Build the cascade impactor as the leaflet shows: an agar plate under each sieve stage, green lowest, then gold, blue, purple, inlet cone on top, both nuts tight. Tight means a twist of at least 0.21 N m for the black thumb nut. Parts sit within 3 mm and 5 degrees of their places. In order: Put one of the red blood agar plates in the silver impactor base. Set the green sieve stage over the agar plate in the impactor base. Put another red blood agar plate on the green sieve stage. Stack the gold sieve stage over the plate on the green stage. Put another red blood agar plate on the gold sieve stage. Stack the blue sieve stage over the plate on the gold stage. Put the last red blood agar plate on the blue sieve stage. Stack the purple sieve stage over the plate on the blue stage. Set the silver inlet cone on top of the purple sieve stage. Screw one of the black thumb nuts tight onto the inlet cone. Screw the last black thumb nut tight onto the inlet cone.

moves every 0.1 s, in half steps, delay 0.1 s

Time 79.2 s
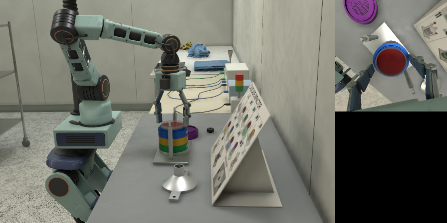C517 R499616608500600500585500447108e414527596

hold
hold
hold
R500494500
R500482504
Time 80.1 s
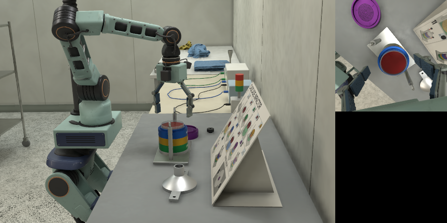C517 R501607616500600500585500447123e416523600

R530492597
R531518599
R529540595
R526556590e567492522
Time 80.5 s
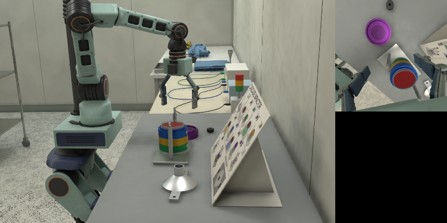C517 R508610636500600499585500447123e428517607

R525566579
R520570561
R516570548
R510564533
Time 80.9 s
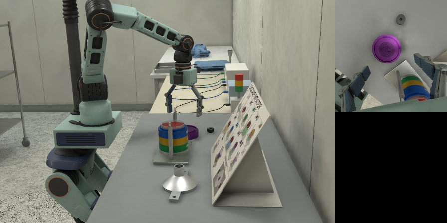C517 R512624651499600499585500447123e443518612

R506554520
R503538510
R500524504
R500512500
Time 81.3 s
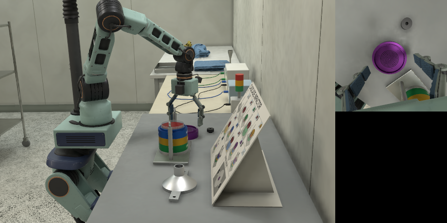C517 R513633654499600500585500447123e449519612

hold
hold
hold
R500512504
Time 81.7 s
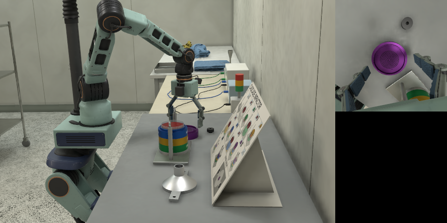C517 R513634654500600500585500447123e449520612

R499524507e515510494
R498532505
R497536504
R499530503
